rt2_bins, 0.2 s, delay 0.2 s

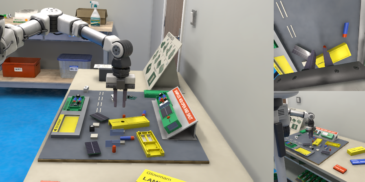R 680 134 898, -1 0 -100, 100 0 -1, 23. Base. Camera 671 -965 1346, 6 94 -33, 100 -5 5

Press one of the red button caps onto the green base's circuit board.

0 129 128 121 128 128 128 202 128 128 128
